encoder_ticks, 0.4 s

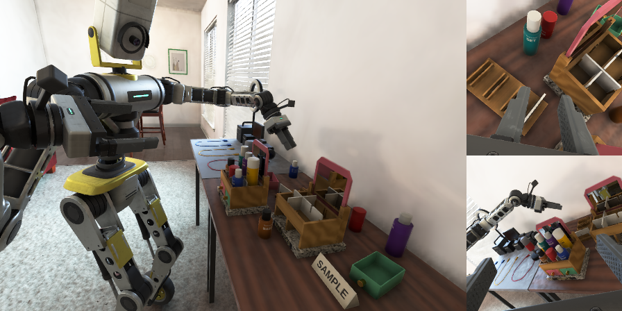R joints -4 36 51 129 -57 86 -10, 308 -278 379, 47 88 -10, 79 -47 -39, 110. L joints 81 52 -79 96 -110 55 24, 597 209 240, 61 -27 -75, -40 -92 1, 32. Torso joints 429. Base. Camera 596 -639 473, -24 91 -33, 96 27 5
2001,2455,2628,3516,1395,3029,1937,110,2973,2642,1147,3137,795,2677,2316,32,429,0,0,2048

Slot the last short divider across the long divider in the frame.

2001,2455,2628,3516,1395,3029,1937,110,2843,2671,1159,3029,1017,2524,1873,32,429,0,0,2048
